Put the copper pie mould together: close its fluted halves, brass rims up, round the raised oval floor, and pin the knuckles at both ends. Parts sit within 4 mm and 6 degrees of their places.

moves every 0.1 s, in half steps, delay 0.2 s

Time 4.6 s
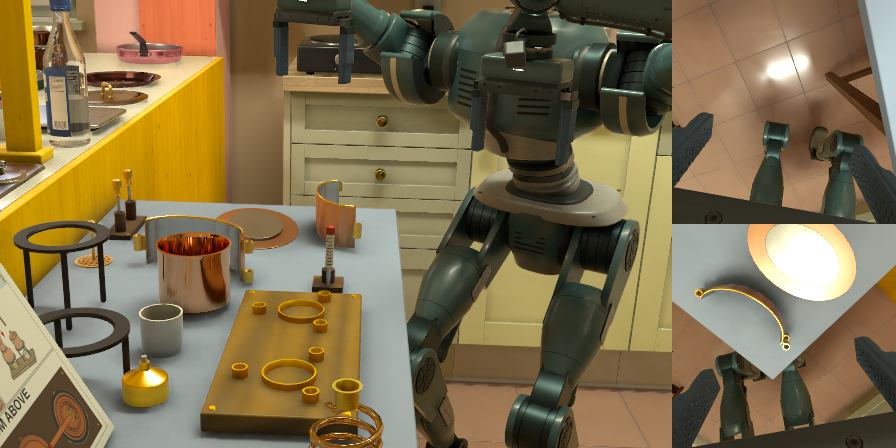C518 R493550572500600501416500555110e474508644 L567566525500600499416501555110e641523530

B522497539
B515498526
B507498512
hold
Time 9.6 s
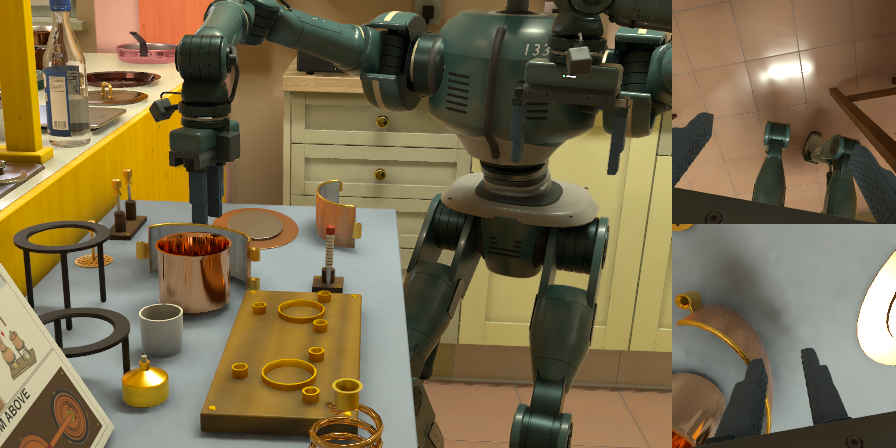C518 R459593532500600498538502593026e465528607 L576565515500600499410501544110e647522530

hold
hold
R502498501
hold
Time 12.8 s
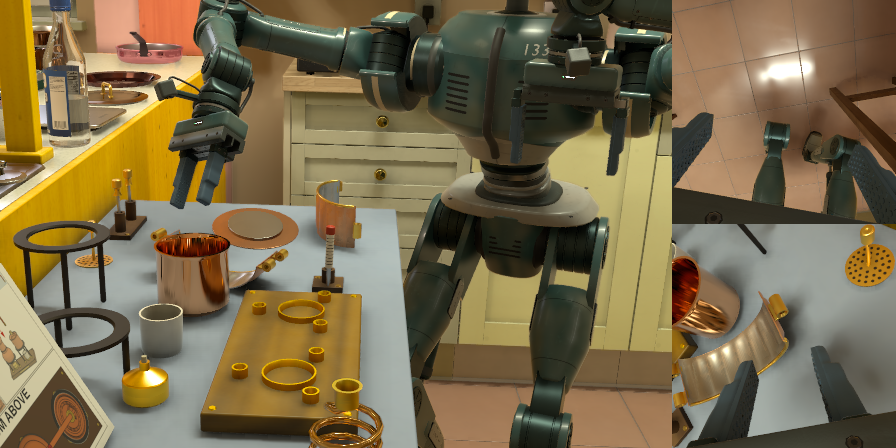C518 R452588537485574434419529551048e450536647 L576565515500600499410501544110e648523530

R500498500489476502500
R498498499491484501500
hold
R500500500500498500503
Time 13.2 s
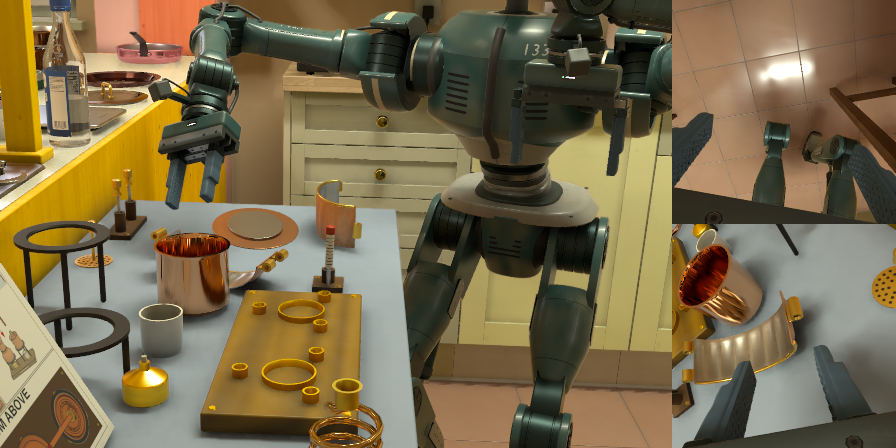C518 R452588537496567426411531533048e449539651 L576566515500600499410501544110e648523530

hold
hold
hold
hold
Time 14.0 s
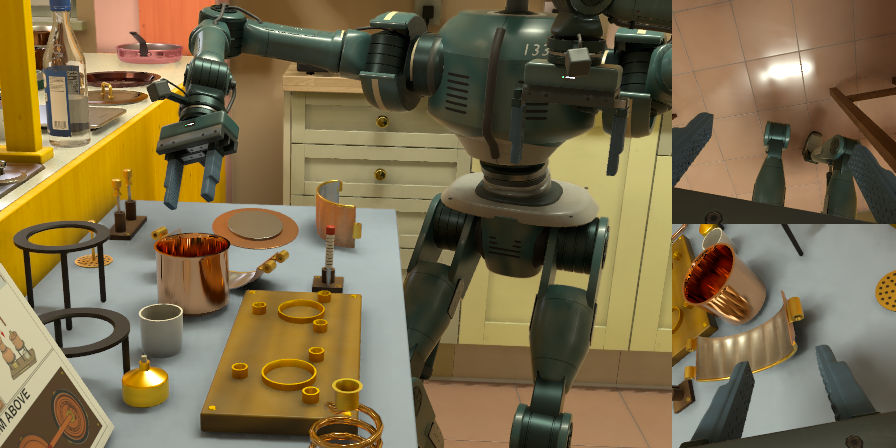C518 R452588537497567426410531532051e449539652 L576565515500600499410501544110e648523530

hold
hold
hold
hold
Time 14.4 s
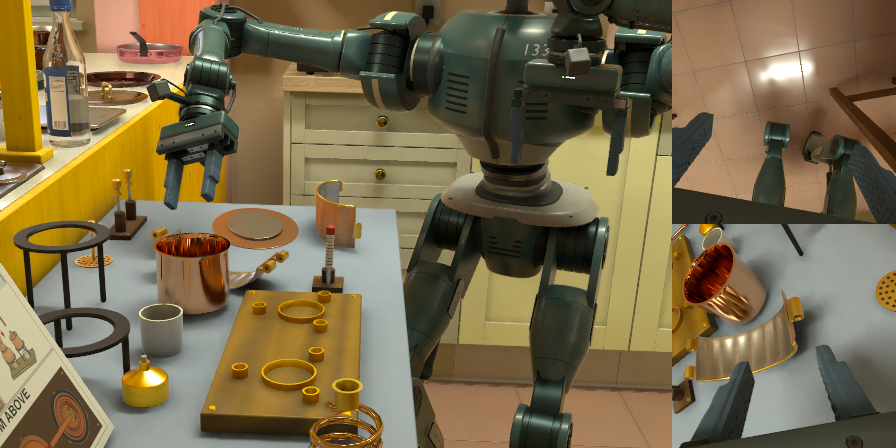C518 R452588537497567426410531532051e449539651 L576565515500600499410501544110e648523530

R494516487496500494486
R490532475493502489475
R487546464494502487500
R492546457495502490500
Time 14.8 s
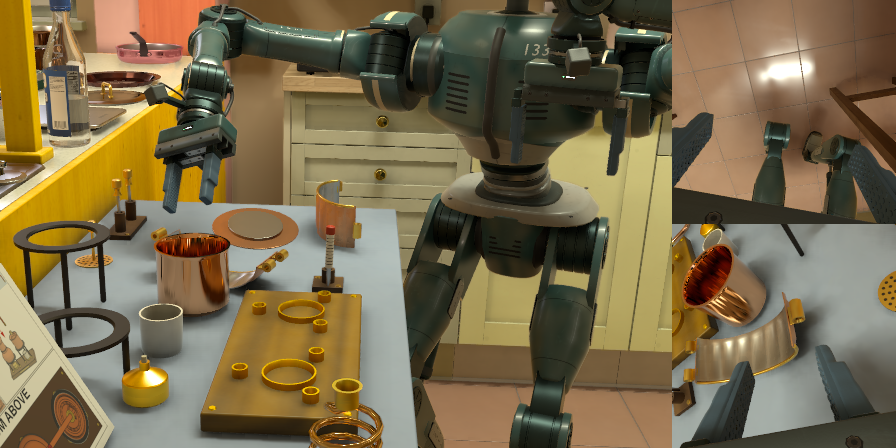C518 R450591534499566425412535532042e449540649 L576565515500600499410501544110e648523530

R495540460496500494500e503506454
R498528470
R500512483
R500504494
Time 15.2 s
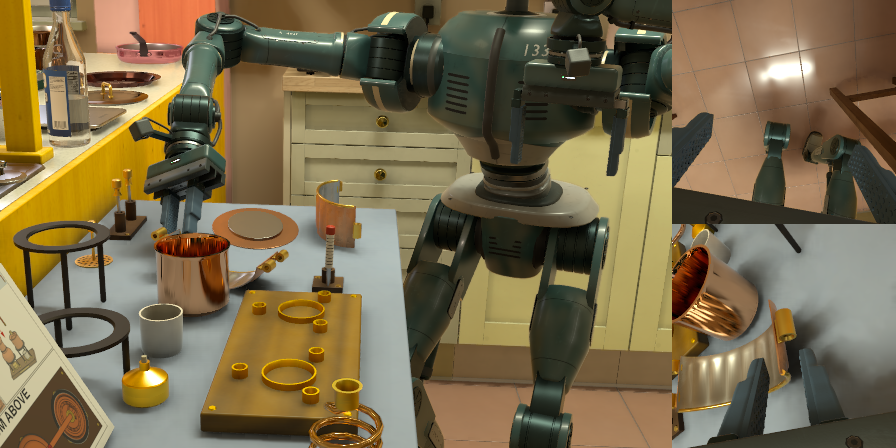C518 R449600526502564423414541531026e449542641 L576566515500600499410501544110e648523530

hold
R499500502500500500474
hold
hold
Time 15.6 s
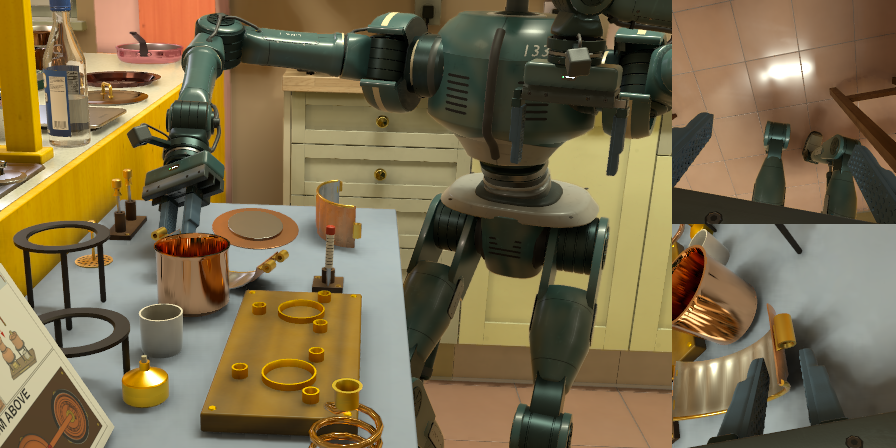C518 R449600526502563423414541531025e449542640 L576565515500600499410501544110e648523530

hold
hold
hold
hold
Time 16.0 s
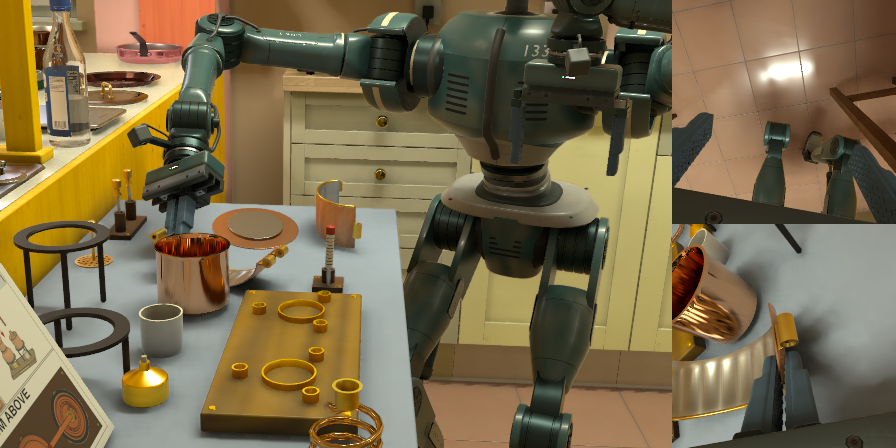C518 R449600526502564423414540531004e449542640 L576566515500600499410501544110e647523530

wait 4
R500498500
hold
hold
R502478501
R502452501501502498500
R502426501
R502414505501502496500
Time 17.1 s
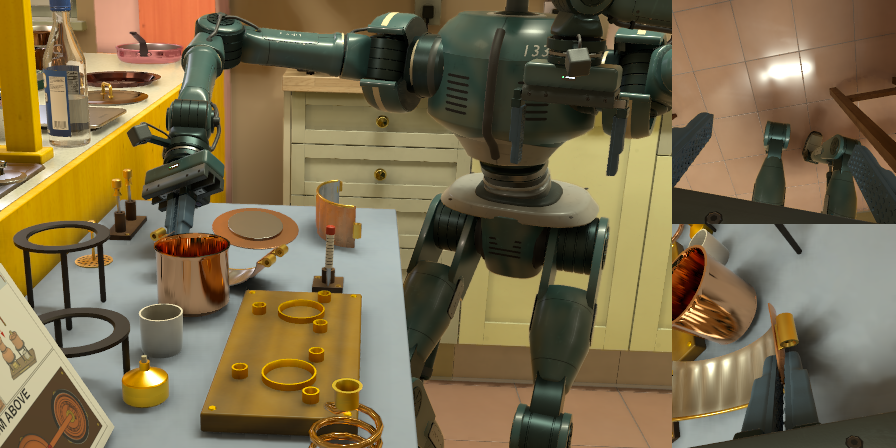C518 R449597526502564423414540531004e449541641 L575566515500600499410501544110e647523530

R507416522508506488500
R513428536515512480500
R516448546519516475500
R517468548520516473500e502480524
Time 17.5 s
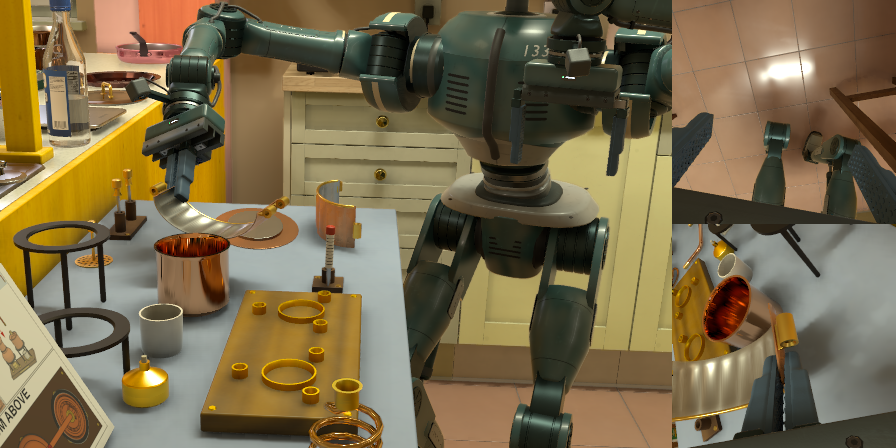C518 R450580529503567426418543536004e450536645 L576566515500600499410501544110e647523530

R519480549520516473500
R520484547520516473500
R518488546522516474500
R518490546522518474500
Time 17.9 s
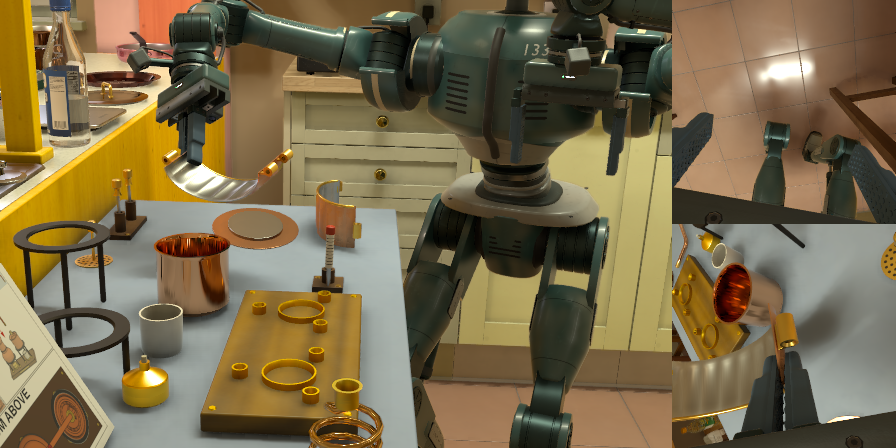C518 R454573539508576436432551553004e450533650 L576565515500600499410501544110e648523530

R520490547520518473500
R519492549520516473500
R520492547520516473500
R520492547522516474500
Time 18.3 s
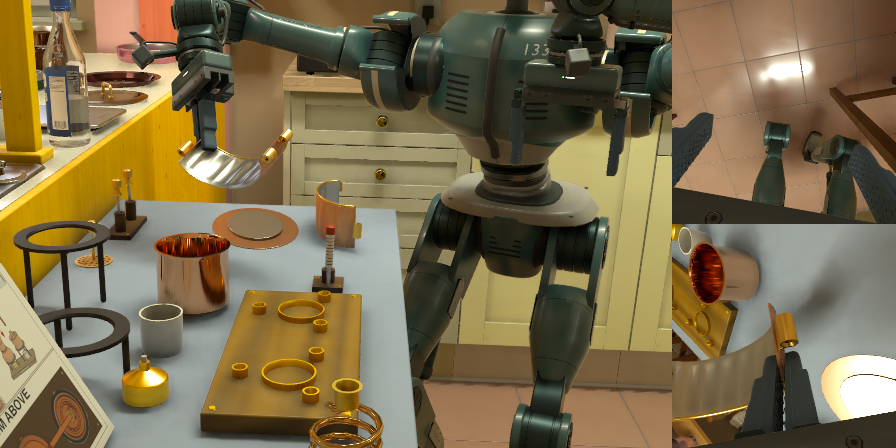C518 R458571549516583447450553568004e450533654 L576566515500600499410501544110e648523530

R520492547522516474500
R520494545520516473500
R520494545520516473500e502502520
R520494545522516474500e502500518
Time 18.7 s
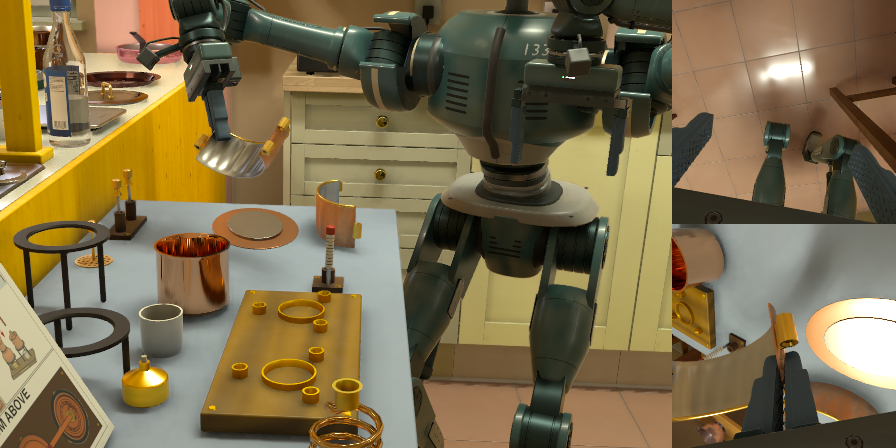C518 R462570559526587457469549581004e450534657 L576566515500600499410501544110e648523530

R520496545522516474500e502504520
R520498545520516473500
R518500544519516475500
R518502544521518476500
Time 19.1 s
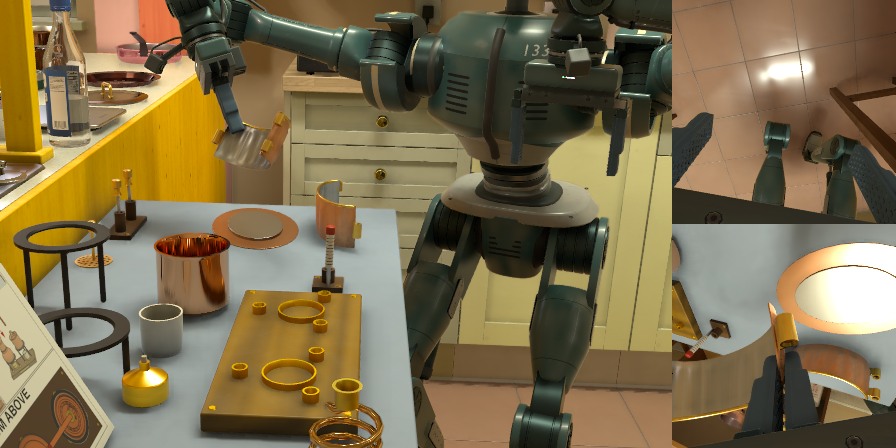C518 R467569569539586467489540591004e451535661 L576565515500600499410501544110e648523530

R519504543522516474500
R521508543520516473500
R519514543520516473500
R519520543520516473500
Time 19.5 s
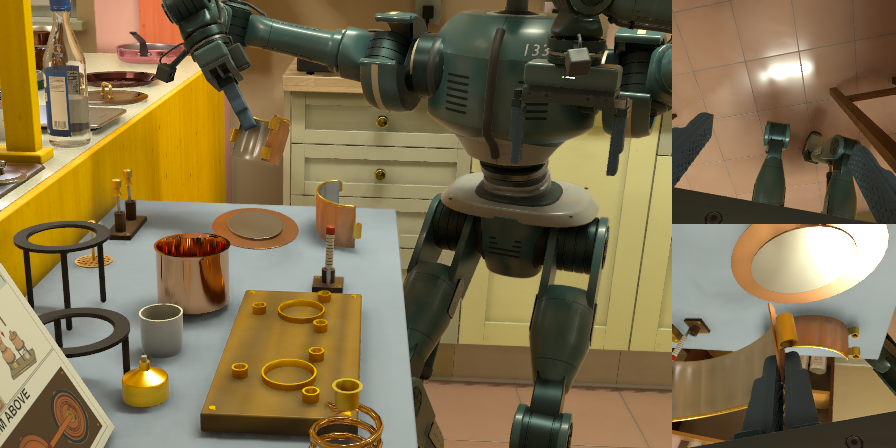C518 R471569578551582474507526596004e451539667 L576565515500600499410501544110e648523530

R517534542520516473500
R518548540519516475500
R513564530515512480500
R509572518510508489500
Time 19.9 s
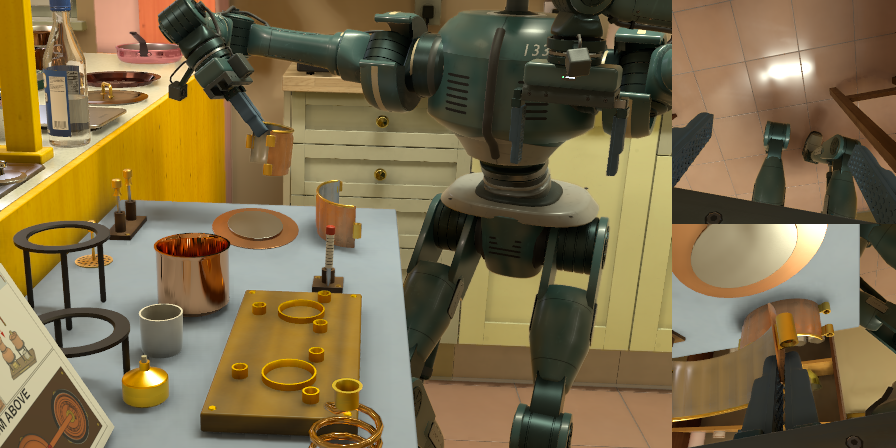C518 R475575587563575479523508597004e452545673 L576566515500600499410501544110e648523530

R504564508504504495500
R501546503501502498500
R500524500
R498508499
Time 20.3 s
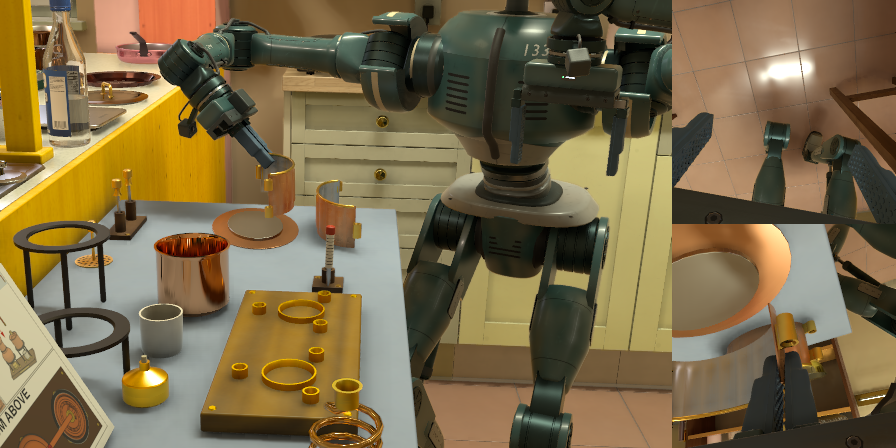C518 R477589591568571480528500596004e453549676 L576566515500600499410501544110e648523530

hold
hold
R497510501499494502500
R497520503501492503500
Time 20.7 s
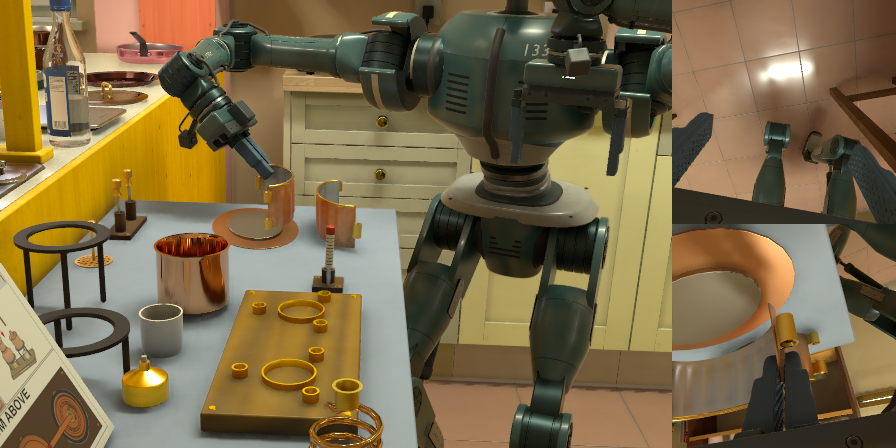C518 R476591591568571480529500596004e453549676 L576566515500600499410501544110e648523530

R495524502501494503500
R492522499
R488512498
R486504497
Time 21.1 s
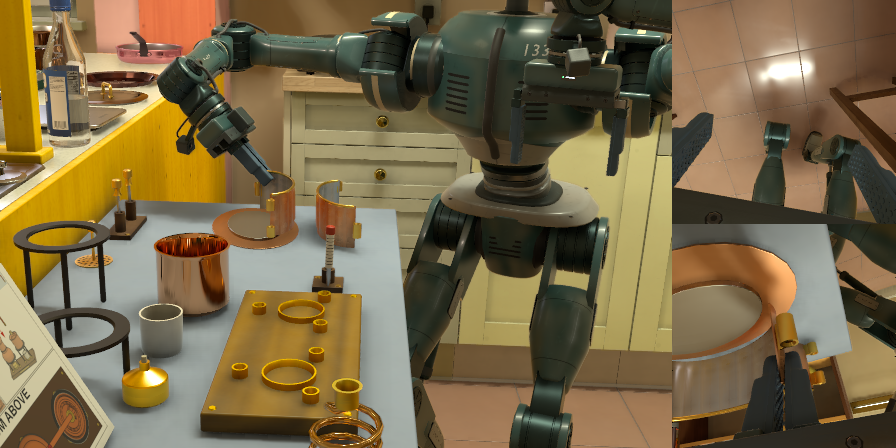C518 R476595591567572483524499597004e452548674 L576566515500600499410501544110e648523530

R486504497
R488504498
hold
hold
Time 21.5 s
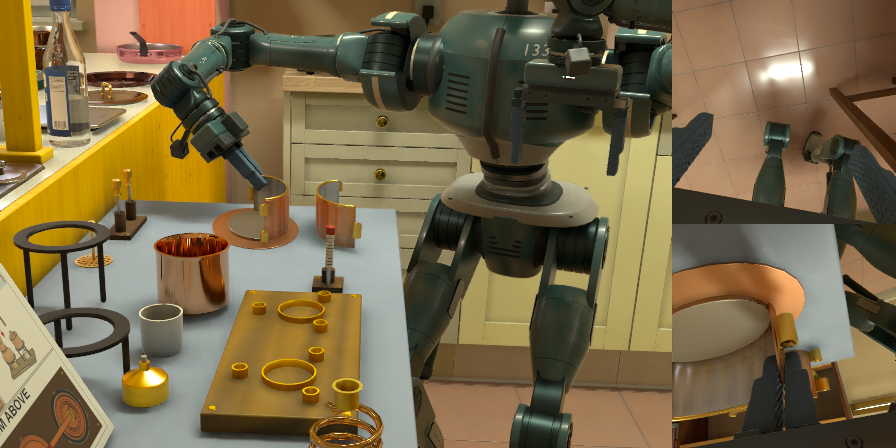C518 R473596591568572483524500597004e452548673 L576565515500600499410501544110e648523530

hold
R498506499500500500520
hold
hold
hold
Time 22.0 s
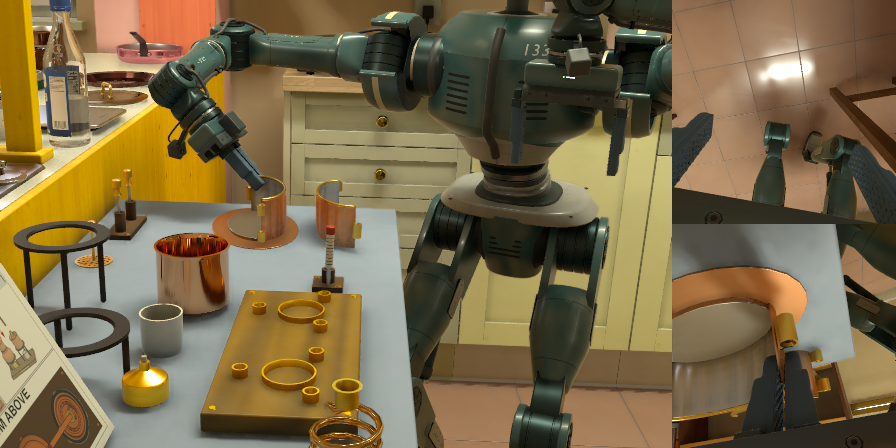C518 R472596591568572484524499597010e452548672 L576566515500600499410501544110e648523530

hold
hold
R500488500501502503500
R500468500501506504500
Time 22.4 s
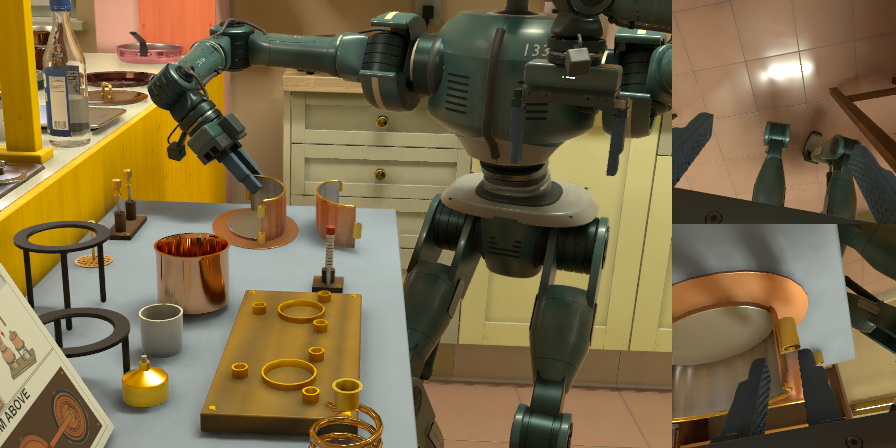C518 R472597591568572483524499597024e452548672 L576565515500600499410501544110e648523530

R501446498502512507506
R502428494505516510500
R506432487506522515509
R514450479507526517500
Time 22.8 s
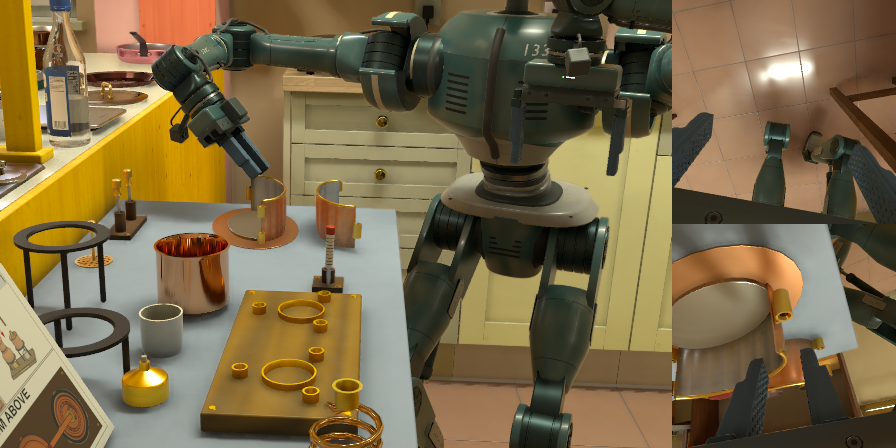C518 R472586590562576480532499595030e452548675 L576565515500600499410501544110e648523530

R518472472509530518506
R521486469509530516500
R522494467509530516507
R522498467511532517500
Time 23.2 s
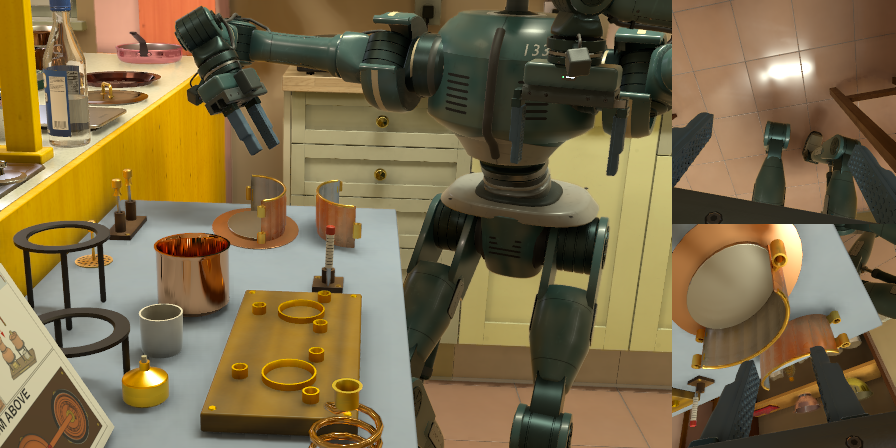C518 R476579585547584473551499586043e452546673 L576566515500600499410501544110e647523530

R524498468514532515507
R523498470514530515500e496458463
R523498470514530515506e498452457
R522498472514532513500
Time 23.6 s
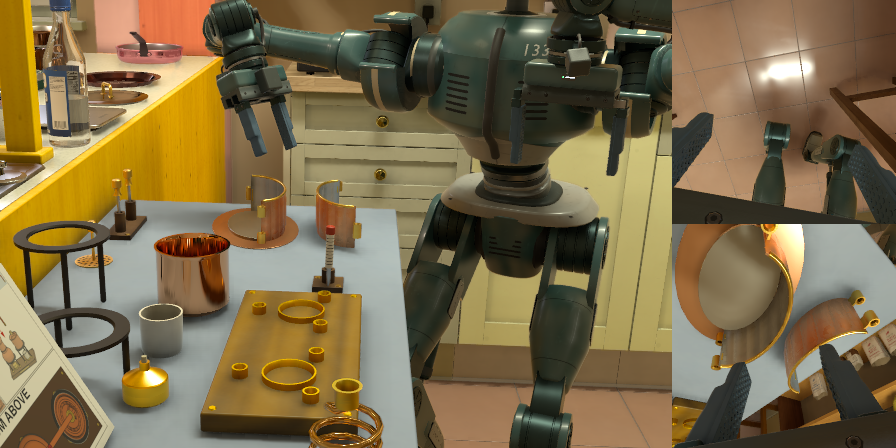C518 R480578578530591472569500572057e451539666 L576566515500600499410501544110e647523530

R522498472517532512507
R522496472517532512500
R525496471517530512506
R524496472518530510500
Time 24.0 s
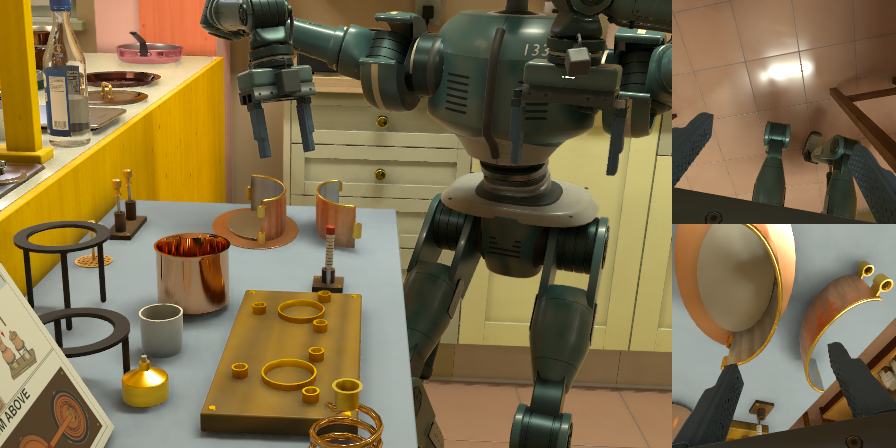C518 R485578571514596478584500554070e451529654 L576565515500600499410501544110e647523530

R524496472518532508507
R524496472519532507500
R524496474519530507505
R523496476517526506500
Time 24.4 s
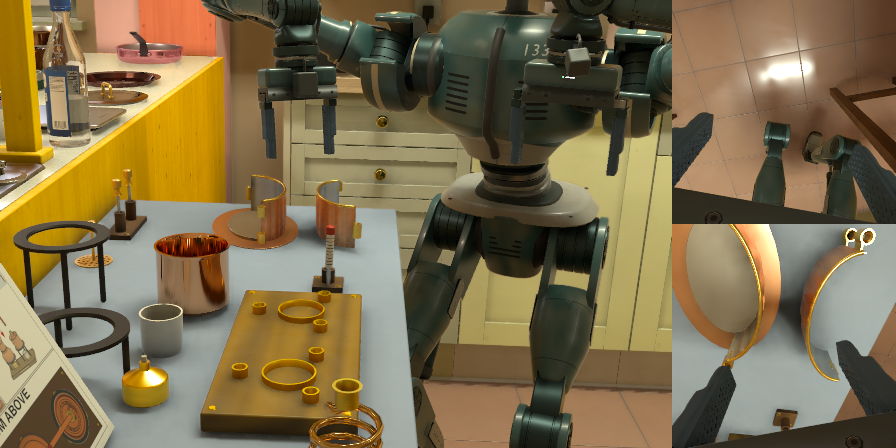C518 R491577565504599489594500534083e455519639 L576565515500600499410501544110e647523530

R519496481513522505500
R513498486509516503500
R507500492506510502500
R503500497
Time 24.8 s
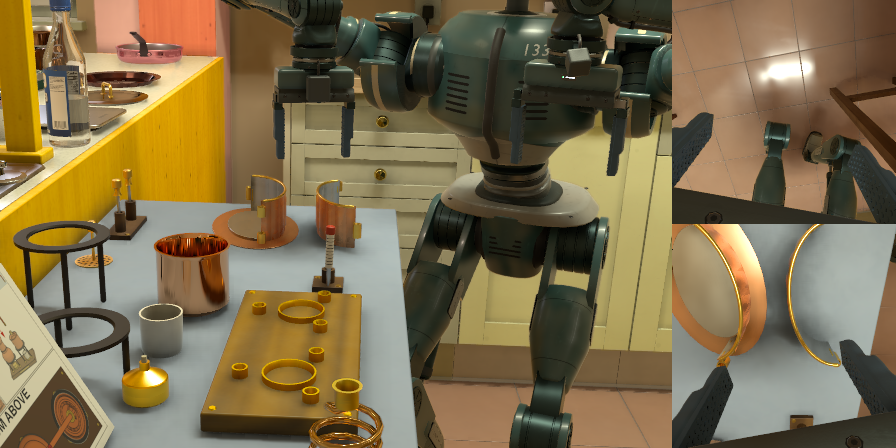C518 R495576561500600499598501518088e460514628 L576566515500600499410501544110e647523530

R502498501501500498503
hold
R500500500
hold
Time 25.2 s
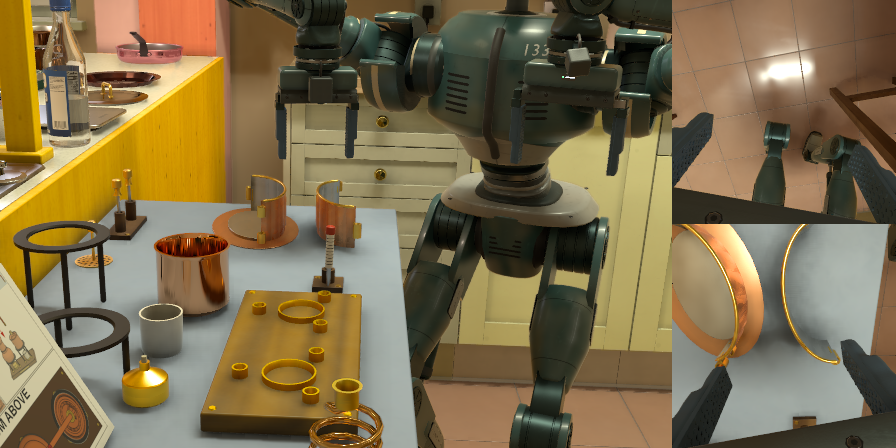C518 R495576561500600500599500516091e461514627 L576565515500600499410501544110e647523530

hold
R501516511500500500479e499496510
R502532524500500500460e492504516
R503550533500500500460
R505562535500500500460
R502566524500500500463
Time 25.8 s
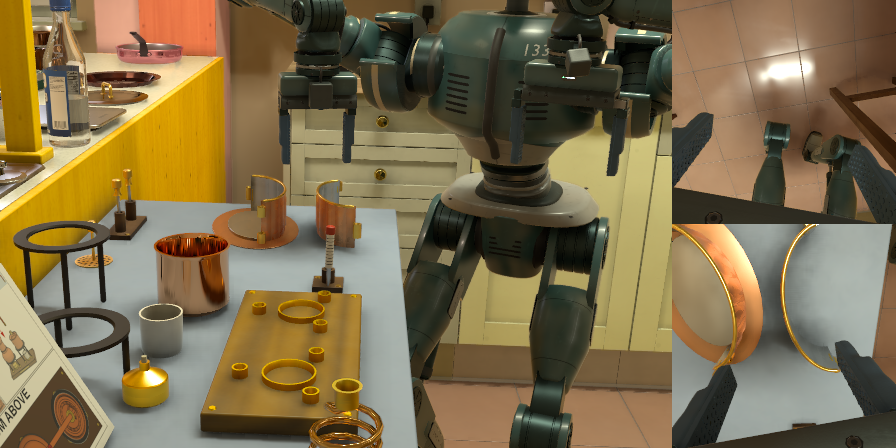C518 R496580564500600500599500516072e459515630 L576566515500600499410501544110e648523530

R501562511500500500468
R501554504
R499540502
R500520500
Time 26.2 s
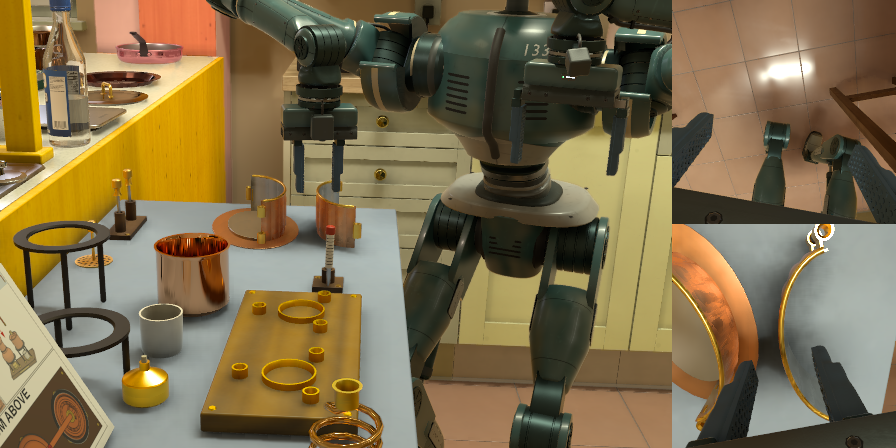C518 R496594568500600500599500517036e457521629 L576565515500600499410501544110e648523530

hold
hold
R500500500499500502474
hold
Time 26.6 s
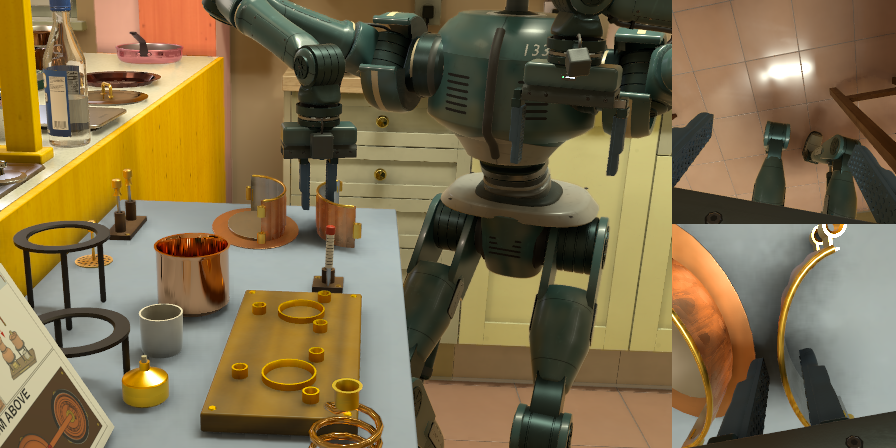C518 R496598568500600500599500516027e457522629 L576565515500600499410501544110e648523530

hold
hold
hold
hold
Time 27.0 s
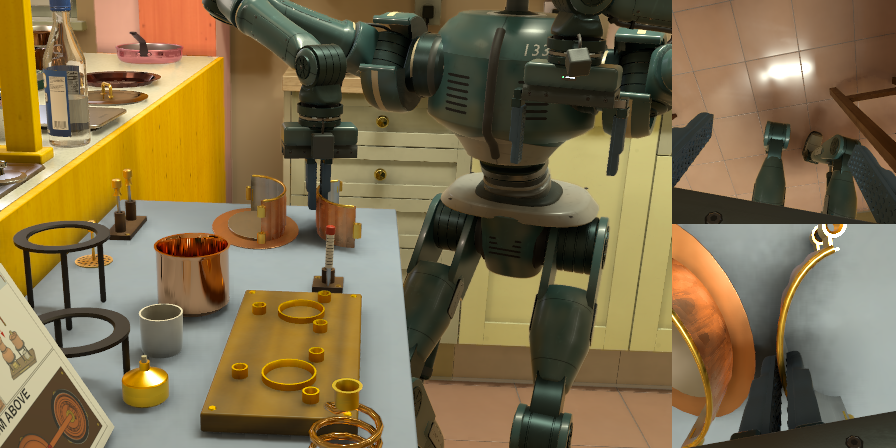C518 R496598568499600500599501516003e457522629 L576565515500600499410501544110e648523530

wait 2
R500478500
R500454500e506478513
R500428500e509470518
R496414501501498498500e507472522
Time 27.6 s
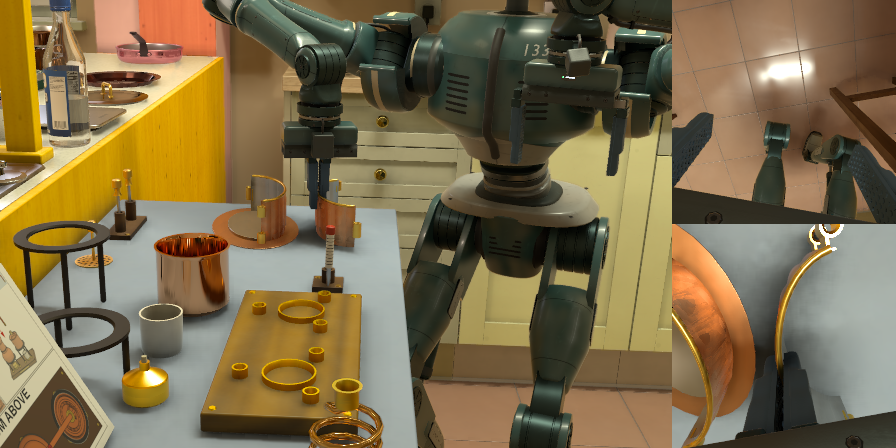C518 R496595568499600500599501516003e457520630 L575566515500600499410501544110e647523530

R470414500
R443428499500498500500
R419458502500498500500
R404484503500496500500
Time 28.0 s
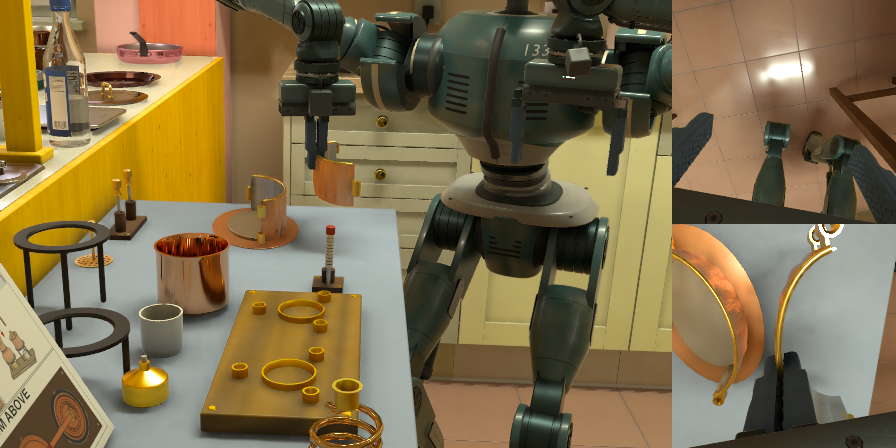C518 R492578568500600500598500517003e458516636 L576565515500600499410501544110e648523530

R396504502
R396510502e487522525
R404514501499498502500e491518520
R415514500e493516514
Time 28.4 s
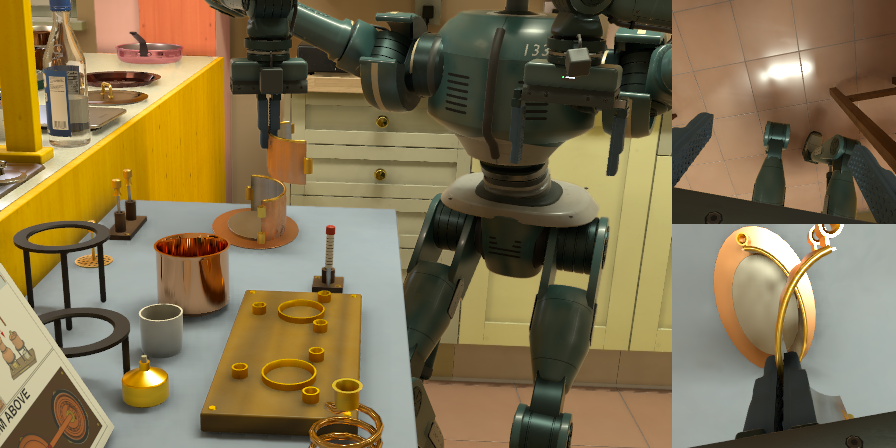C518 R471575569500600500598500519003e454521643 L576565515500600499410501544110e648523530

R434514501e494514506
R455510501e497508503
R478504501
R494500500
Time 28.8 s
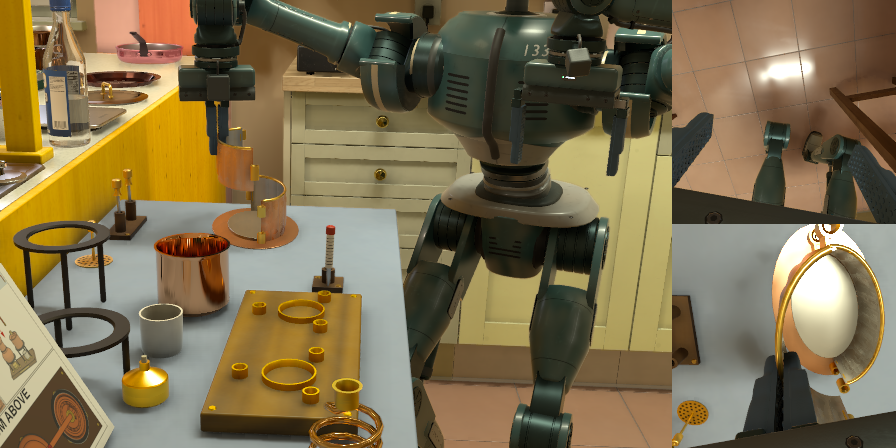C518 R455578570500600500598500520003e453524645 L575565515500600499410501544110e648523530

hold
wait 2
R501500498
hold
hold
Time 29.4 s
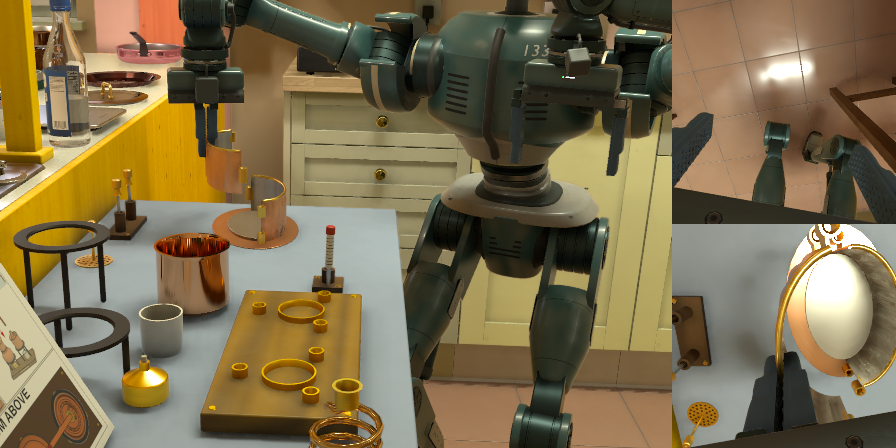C518 R453579570499600500598501520003e453524645 L576565515500600499410501544110e648523530

R502500501
hold
hold
R502520501
